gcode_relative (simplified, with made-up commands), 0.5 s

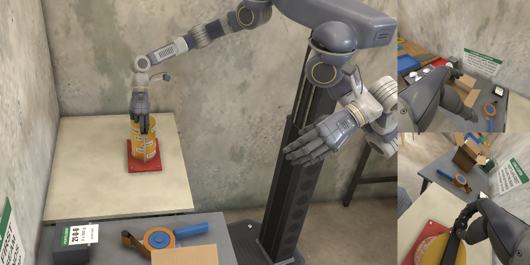R 483 -240 211, 0 0 -100, 29 96 0, 22, tips 14 28 124, 25 64 126, 6 65 125, -10 43 56, -22 42 51. L 277 392 552, 50 -50 -71, -78 -62 -11, 96, tips 15 12 123, 21 -106 124, 4 -106 125, -13 -107 122, -28 -104 102. Base. Camera 828 1007 1132, -34 -73 -59, -92 38 7

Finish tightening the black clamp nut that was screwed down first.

T1 G91 G1 X-0.3 Y0.2 Z-0.5 A0.2 B-0.1 C42.5 S6.6
